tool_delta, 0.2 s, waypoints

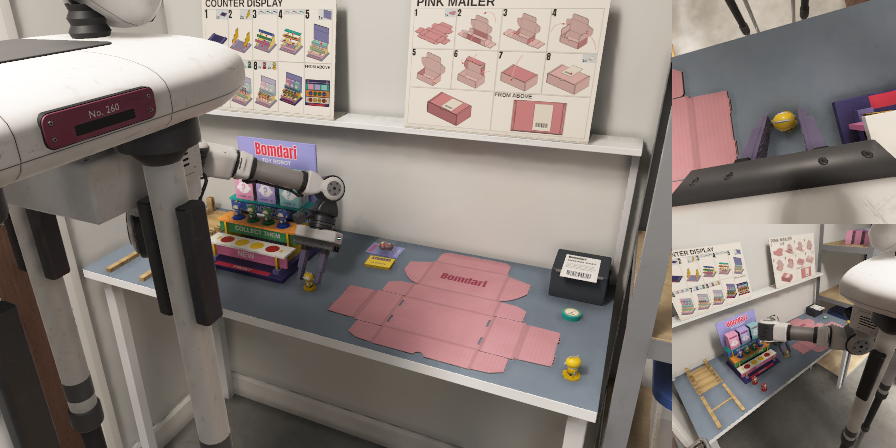R -92 703 1236, -25 85 -47, -89 -1 46, 38. Base. Camera 737, -2 41 91, 100 4 0

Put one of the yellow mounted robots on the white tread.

R500501482 B500500500
